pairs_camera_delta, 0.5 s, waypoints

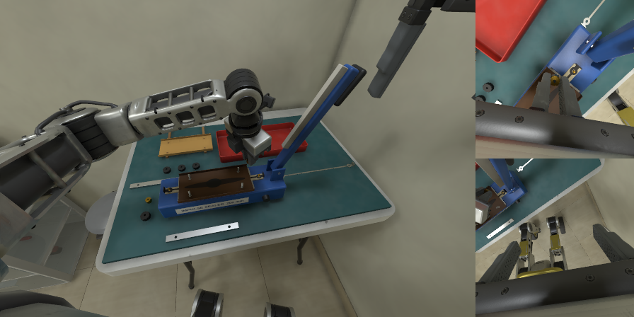R 232 -83 212, 0 68 73, 99 12 -11, 110. L 31 -1 485, 10 54 83, 60 63 -49, 14. Base. Head 9 47. Camera 495, 0 -68 -73

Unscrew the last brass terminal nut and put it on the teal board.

R: position x=+0 y=+0 z=+0 | L: position x=-100 y=-9 z=+67 rotation rx=-0.1 ry=+0.0 rz=+0.0 grip=-14 | base forward=+0 left=+0 turn_left=+0.0 | head pan=-0.1 tilt=-0.1
